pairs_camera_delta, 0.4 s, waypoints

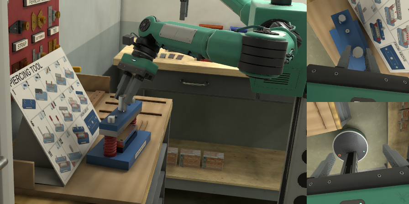R 125 -357 1854, -7 95 30, 16 -29 94, 110. L -84 -12 1266, -42 91 -7, -68 -26 69, 31. Base. Camera 566, 6 -95 -31

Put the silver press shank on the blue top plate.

R: position x=+0 y=+0 z=+0 rotation rx=-0.1 ry=+0.0 rz=+0.0 | L: position x=-1 y=+1 z=-1 rotation rx=+3.6 ry=+1.3 rz=-3.4
